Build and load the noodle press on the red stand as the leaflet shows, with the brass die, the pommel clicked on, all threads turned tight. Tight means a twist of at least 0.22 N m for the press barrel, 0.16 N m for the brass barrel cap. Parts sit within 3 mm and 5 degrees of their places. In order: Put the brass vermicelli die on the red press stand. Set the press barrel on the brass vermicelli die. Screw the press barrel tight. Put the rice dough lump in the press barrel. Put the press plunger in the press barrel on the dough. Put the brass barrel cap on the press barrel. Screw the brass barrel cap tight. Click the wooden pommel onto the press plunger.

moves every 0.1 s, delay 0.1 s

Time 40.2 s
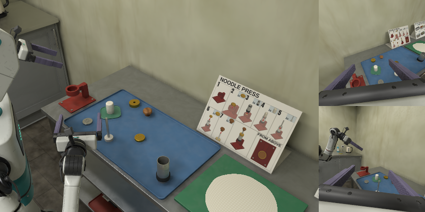C536 R423689491487507599599504512128e421743378 L383678581580550534542496409128e289708568

hold
B504500506
B514500520
B526501538
R502501502 L501501502 B535502551
B539502557
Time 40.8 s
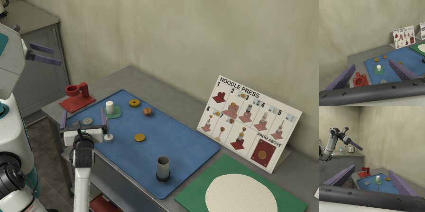C536 R427689503477507597597504522128e436743391 L377678589576550542551496414128e286708567

R499500501 B538502555
B531501546
B520501530
B508500512
R500499498 L500499498
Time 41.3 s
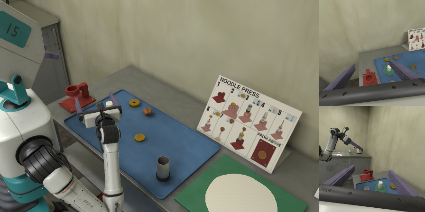C536 R430689522463507593593505536128e456743412 L369678600569550553563496422128e282708564

hold
hold
L500501501
hold
hold
R504492498498498499500 L507508503499502497500
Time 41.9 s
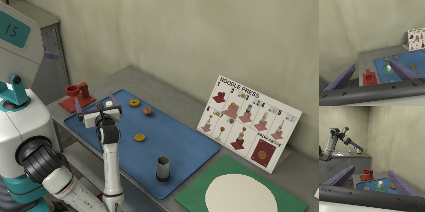C536 R430689521464507593593504536128e456743411 L369678599569550553562496422128e282707564

R509484496495495497500 L515517507497504494500
R514475494492492496500 L524525510496506492500
R517467492490490495500 L530531511495507491500
R519462491489489494500 L535535510493507491500
R519461490489489494500 L538536508492506491500
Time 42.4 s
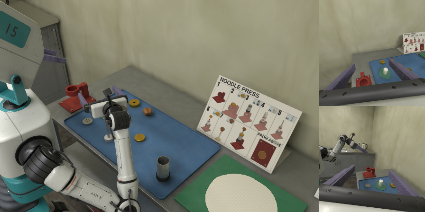C536 R437677518453522585588504548128e476722422 L381690603579544542553482417128e282719557

R517466490490490494500 L540536504493505493500
R515471491492492495500 L542534499493505495460e502497505
R511478494494494497500 L544532494493504498460
R507485496496496498500 L544530489493503501460
R504493498 L544526484494501503460
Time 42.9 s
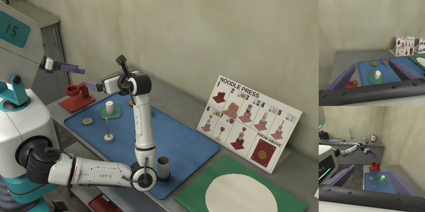C536 R445661514442539572579506561128e485700431 L404709603586542528544466417105e285715562

L542521480496501504476e514458536
L531514481498500504500e513456531
L519508486498500504500e513462523
L514506489498500503500e512472517
L511505493499499503500e515497511
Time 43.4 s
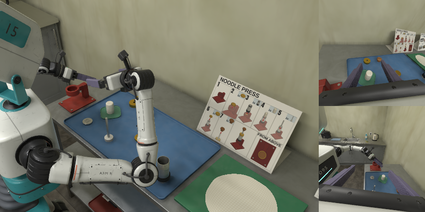C536 R446660513442540571579506561128e485700431 L421718594583550525546464419070e292696577

L512505492499499503500e521522507
L514505489499499504500e527530507
L520507483499498506500
L529509473498497509500
L534509466498496511500
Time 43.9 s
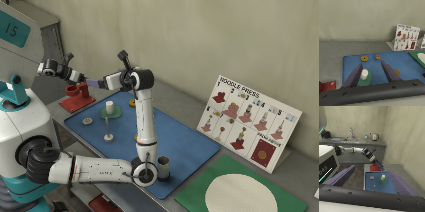C536 R445660513442540571579505561128e485700431 L430722587578558526551467421070e314713582

L534509463499495512500
L533509462499494512500
L533509461499493512500e583494493
L532511460501492512500e575479493
L531513461502492510500e566471490
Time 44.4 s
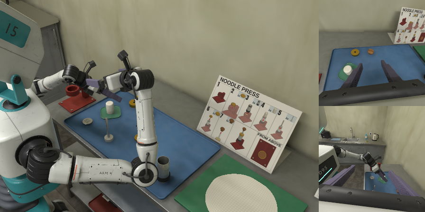C536 R446660514442540571579506561128e485700431 L449727566559574532566479428070e360714580

L530517463503492508500e557471485
L529521465505492506500e552472480
L528526468507493503500e546475476
L526530472509494500500e541479472
L522532478510495499500e534484472
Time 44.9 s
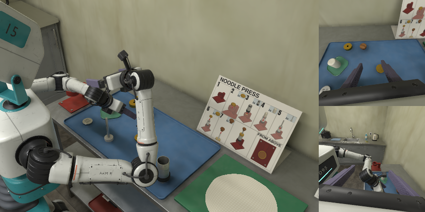C536 R446660513442540571579506561128e485700431 L465738547544575549579494438070e388700567

L517531485508496499500e526488475
L512526492505498499500e517491482
L507520498e508492492
L503513501500500500500e503494498
hold
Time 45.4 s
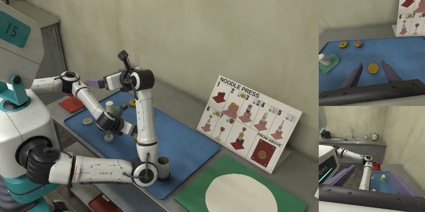C536 R446660513442540571579506561128e485700431 L473752542542568560582500443070e397695558

hold
hold
L500502500
L502509503e500498500
L503517506e501497499
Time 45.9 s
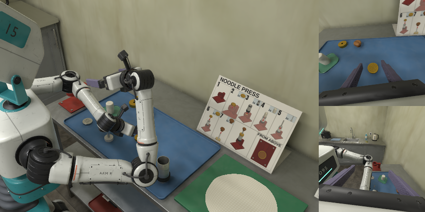C536 R446660513442540571579506561128e485700431 L473753542542568560582500443070e397694559

L504522507e501502498
L505524507e500508498
L505521506
L503517505
L502513503
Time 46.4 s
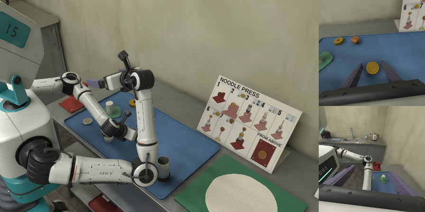C536 R446660513442540571579506561128e485700431 L475765546542568560582500443070e397698557

L501509503
L500506502
L500506501499500501469
hold
hold
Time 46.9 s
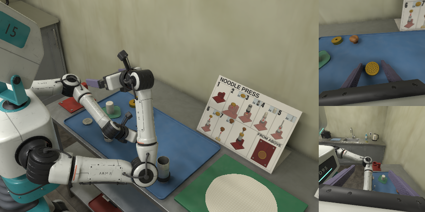C536 R445660513442540571579505561128e485700431 L476766547542567561582500443070e397698557

hold
hold
hold
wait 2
L498496500
L496484501
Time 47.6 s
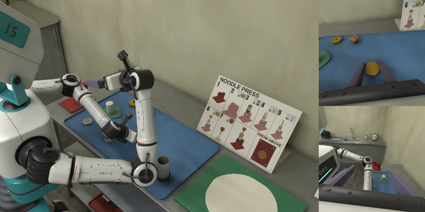C536 R446660513442540571579505561128e485700431 L476766547542568560582500443050e397698557

L489468506500497501500
L479459511500495502500
L469463519501494503500e486477522
L462471526501495503500e481468526
L459479532500497502500e471470532
